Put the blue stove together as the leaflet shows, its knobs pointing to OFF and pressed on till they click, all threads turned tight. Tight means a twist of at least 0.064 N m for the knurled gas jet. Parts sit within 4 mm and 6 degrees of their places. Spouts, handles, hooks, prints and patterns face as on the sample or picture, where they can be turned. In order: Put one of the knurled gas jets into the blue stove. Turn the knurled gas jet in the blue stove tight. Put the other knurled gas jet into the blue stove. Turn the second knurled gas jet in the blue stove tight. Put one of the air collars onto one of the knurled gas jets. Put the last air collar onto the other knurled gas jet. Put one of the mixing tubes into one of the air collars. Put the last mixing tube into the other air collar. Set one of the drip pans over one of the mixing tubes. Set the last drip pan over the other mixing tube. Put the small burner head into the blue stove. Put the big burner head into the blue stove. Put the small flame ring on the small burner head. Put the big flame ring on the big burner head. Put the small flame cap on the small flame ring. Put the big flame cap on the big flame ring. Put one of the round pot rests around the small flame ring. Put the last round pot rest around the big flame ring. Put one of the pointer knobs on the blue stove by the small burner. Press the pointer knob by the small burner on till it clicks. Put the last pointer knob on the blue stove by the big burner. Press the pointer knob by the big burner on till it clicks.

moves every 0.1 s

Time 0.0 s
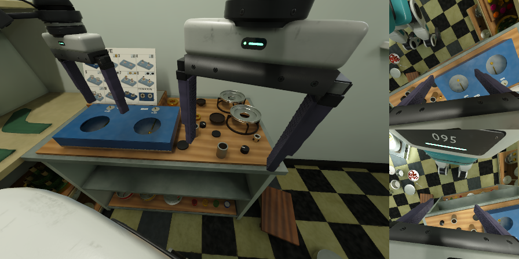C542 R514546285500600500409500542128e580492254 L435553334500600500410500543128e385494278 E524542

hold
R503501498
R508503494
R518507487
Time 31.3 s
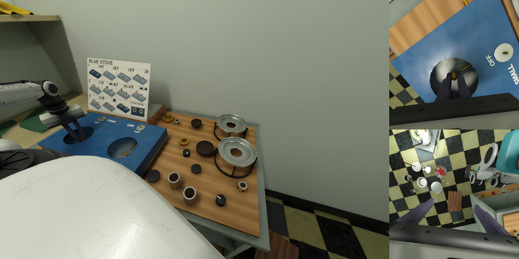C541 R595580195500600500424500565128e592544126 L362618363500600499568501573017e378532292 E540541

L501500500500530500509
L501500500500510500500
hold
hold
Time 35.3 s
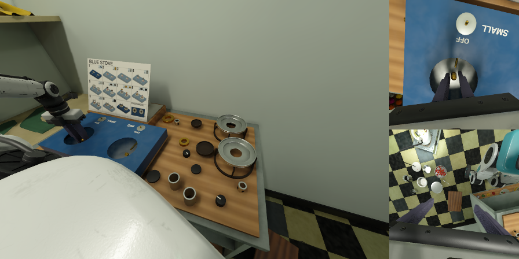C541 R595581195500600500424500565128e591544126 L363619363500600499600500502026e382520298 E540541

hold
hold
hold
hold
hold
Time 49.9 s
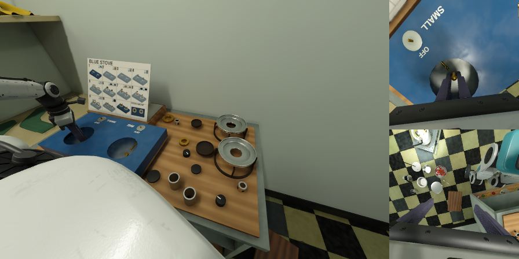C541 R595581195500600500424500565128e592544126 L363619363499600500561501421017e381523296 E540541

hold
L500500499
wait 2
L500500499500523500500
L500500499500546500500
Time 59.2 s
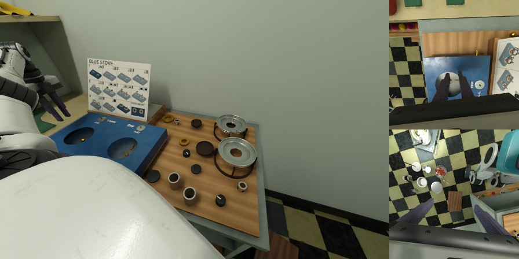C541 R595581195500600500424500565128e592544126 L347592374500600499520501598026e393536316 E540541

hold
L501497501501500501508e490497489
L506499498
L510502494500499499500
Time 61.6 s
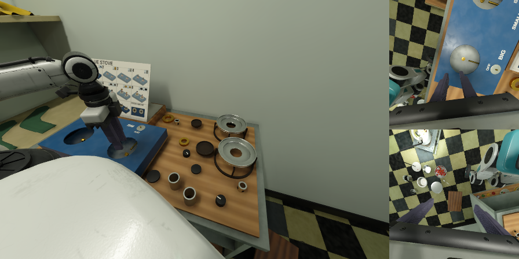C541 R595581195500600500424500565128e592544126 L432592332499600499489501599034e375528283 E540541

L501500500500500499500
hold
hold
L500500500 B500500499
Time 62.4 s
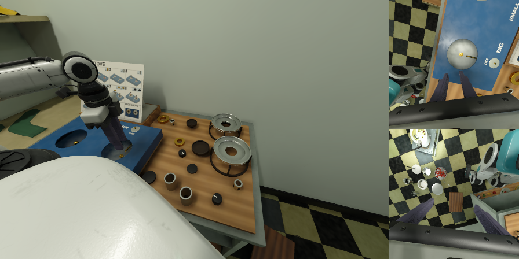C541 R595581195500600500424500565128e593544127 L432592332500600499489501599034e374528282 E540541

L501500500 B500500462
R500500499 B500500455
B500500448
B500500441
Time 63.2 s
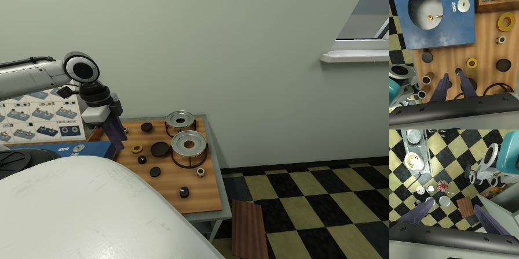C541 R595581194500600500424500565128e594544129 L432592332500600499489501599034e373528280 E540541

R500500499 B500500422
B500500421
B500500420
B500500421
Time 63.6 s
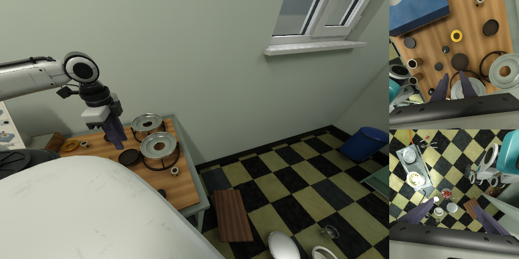C541 R595581194500600500424500565128e594544129 L432592332500600499489501599034e373528280 E540541

B500500422
B500500424
B500500427
B500500431
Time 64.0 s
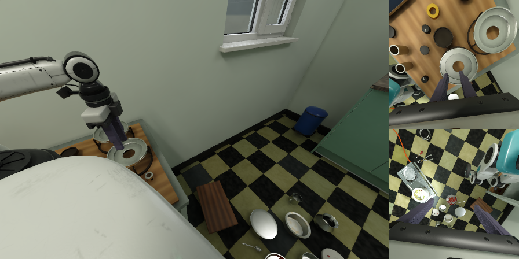C541 R595581194500600500424500565128e593544129 L432592332500600499489501599034e374528281 E540541

B500500436
B500500442
B500500448
R500500501 B500500454
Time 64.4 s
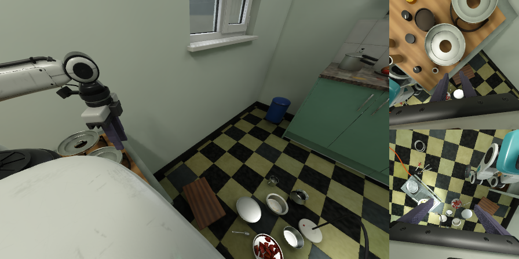C541 R595581194500600500424500565128e593544128 L432592332500600499489501599034e374528282 E540541

B500500461
L499500500 B500500469
B500500477
B500500485
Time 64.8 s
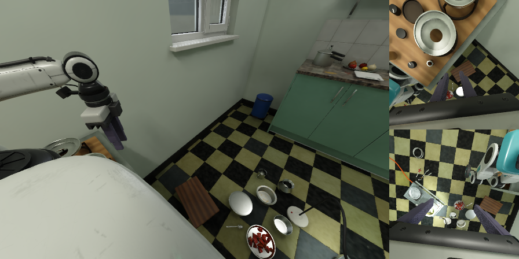C541 R595581195500600500424500565128e591544126 L432592332500600499489501599034e375528283 E540541

R500500501 L499500500 B500500493
B497500499
B490500501
L500500499 B482500500
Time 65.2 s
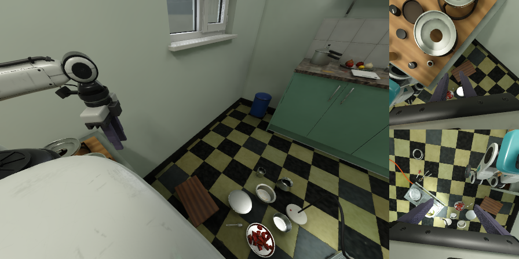C541 R595581195500600500424500565128e592543127 L431592332500600499489501599034e376528283 E540541

B474500499
B466500500
B459500500
B453500500
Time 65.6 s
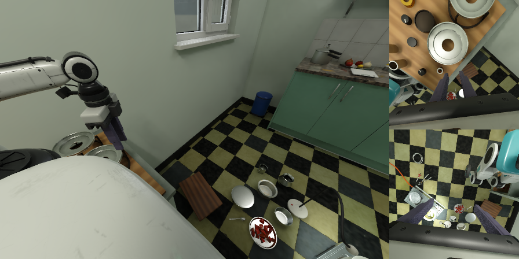C541 R595581195500600500424500565128e593543128 L432592332500600499489501599034e377528285 E540541

B447500500
B443500500
B439500500
B435500500
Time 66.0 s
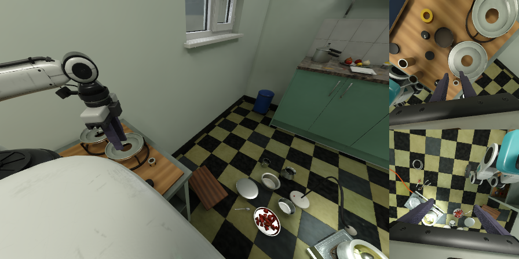C541 R595581195500600500424500565128e592544126 L432592332500600499489501599034e375528283 E540541

B433500499
B432500499
B432500500
B432500500
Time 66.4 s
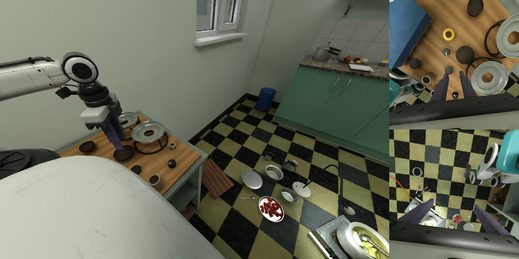C541 R595581195500600500424500565128e594544129 L432592332500600499489501599034e378528286 E540541

B433500500
B436500500
B440500500
B444500500
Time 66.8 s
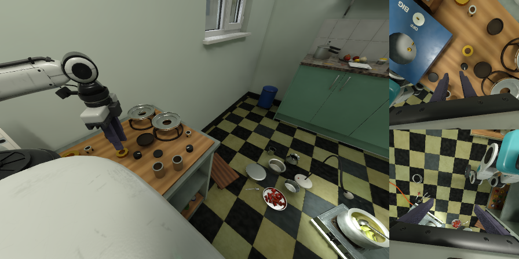C541 R595581195500600500424500565128e594544129 L432592332500600499489501599034e377528285 E540541

B449500500
B454500500
B461500500
B468500500
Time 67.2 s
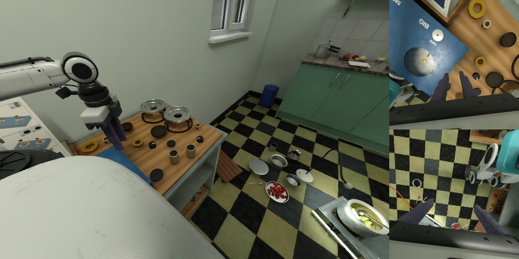C541 R595581195500600500424500565128e593544128 L432592332500600499489501599034e377528285 E540541

B476500500
B484500500
B492500500
B498500502
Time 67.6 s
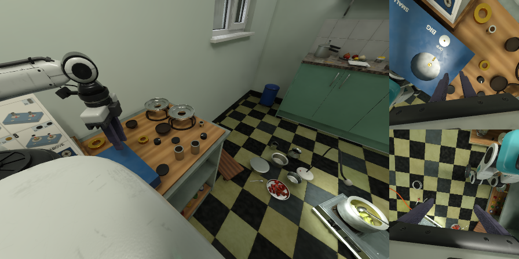C541 R595581195500600500424500565128e592544126 L432592332500600499489501599034e376528283 E540541

B500500510
B500500522
L499500499 B500500534
R500500501 B500500544
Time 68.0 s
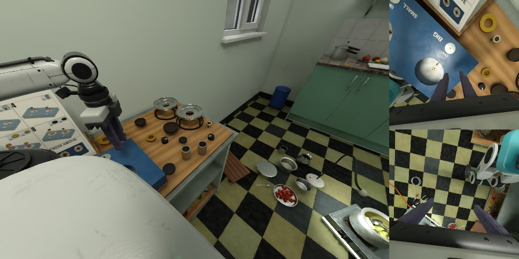C541 R595581195500600500424500565128e590544124 L432592332500600499489501599034e377528285 E540541

L499500500 B499500553
B499500561
B500500568
B500500572
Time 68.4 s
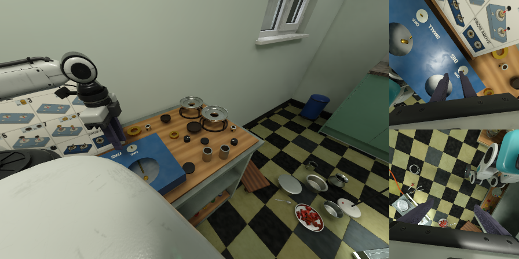C541 R596581195500600500424500565128e592543127 L431592332500600499489501599034e375528283 E540541

R500500501 L500500500 B500500574
B500500575
B500500575
B500500572
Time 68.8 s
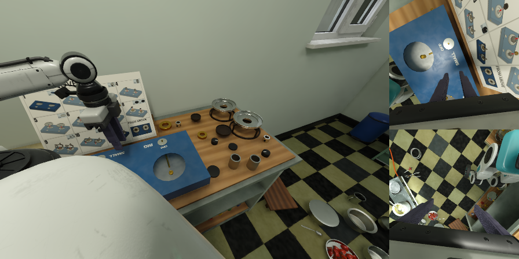C541 R595581195500600500424500565128e590543124 L431592332500600499489501599034e377528285 E540541

B500500567
B500500560
B500500553
B500500544
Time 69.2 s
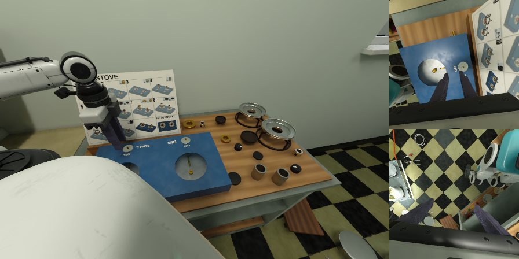C541 R595581195500600500424500565128e592543127 L431592332500600499489501599034e375528282 E540541

R500500499 L501500500 B500500534
B500500523
B500500511
R500500499 L501500501
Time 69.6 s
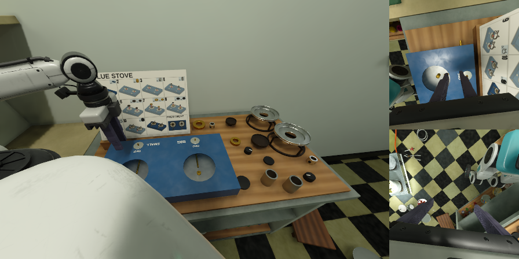C541 R595581195500600500424500565128e592543126 L432592332500600499489501599034e375528282 E540541

hold
hold
hold
L494501500
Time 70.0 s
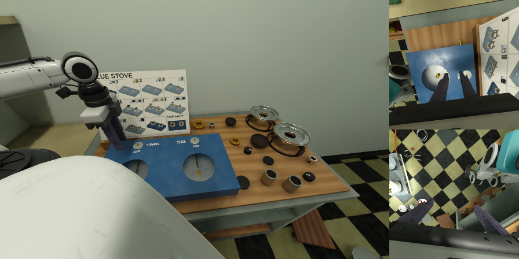C541 R595581195500600500424500565128e592544126 L431592332500600499489501599034e375528283 E540541

L487502501501500499500
L476502501501500497500
L465503501501500496500
L457505502501500496500
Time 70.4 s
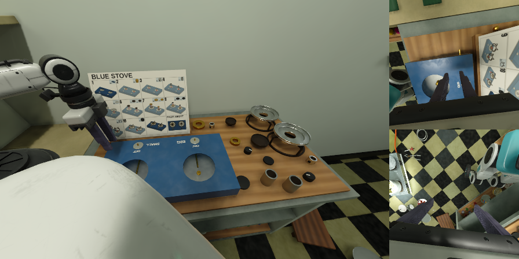C541 R595581195500600500424500565128e592544126 L419593333505600501489500599034e373528273 E540541

L453506502501500496500e498506470
L451506503500500496500
L452506504500500495500
L453507508501501495500
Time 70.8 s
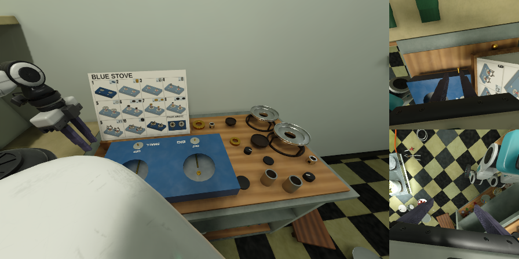C541 R595581195500600500424500565128e592544126 L397596335513599501489501599034e373530261 E540541

L454508512501501496500
L457510519501500496500
L462512527501500496500
L470514536501500497500
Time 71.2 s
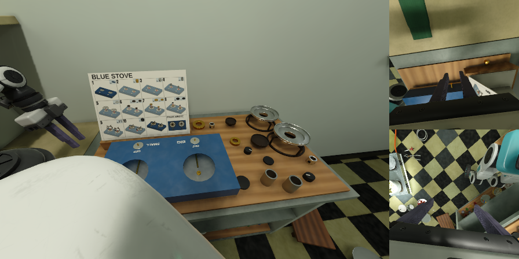C541 R595581195500600500424500565128e592544126 L379601345521598502489501599034e372533267 E540541

L479515542501500497500
L488515546501500498500
L495515549501500499500
L500515549501500499500
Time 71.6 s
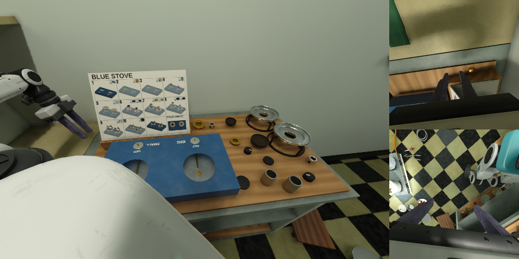C541 R595581195500600500424500565128e592544126 L374607364525597502489501599034e376537288 E540541

L503515546501500499500
L505514537
L507513527501500500500
L508512516
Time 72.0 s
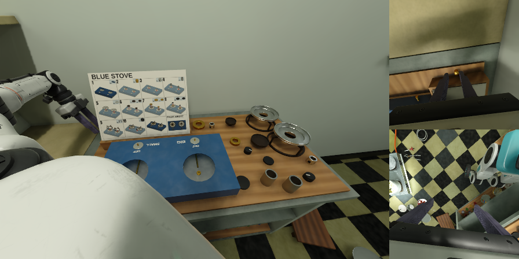C541 R595581195500600500424500565128e591544126 L376614378527596503490500599034e385539306 E540541

L507510509
L504507504
L502505502500500500500
hold
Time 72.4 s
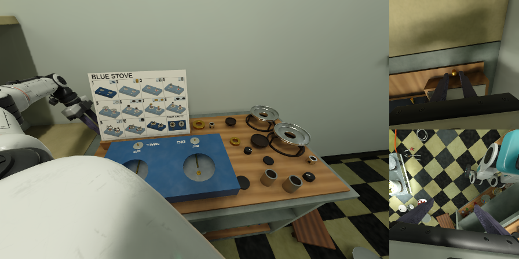C541 R595581195500600500424500565128e592544126 L377617380527596503490500599034e387540309 E540541

hold
hold
L502503500
L505508500
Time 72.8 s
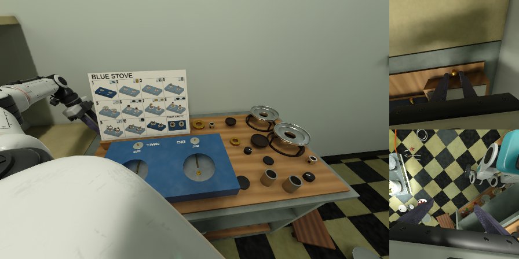C541 R595581195500600500424500565128e592544126 L378618380527596503490500599034e387540309 E540541

L507514500
L507518501
L505515501
L501510501
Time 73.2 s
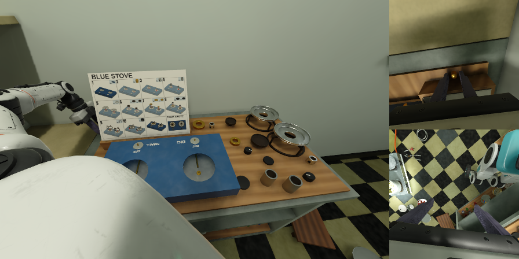C541 R595581195500600500424500565128e592544126 L381624380527596503489500599034e387540310 E540541

L500505500
hold
hold
L500500500500500500466
hold
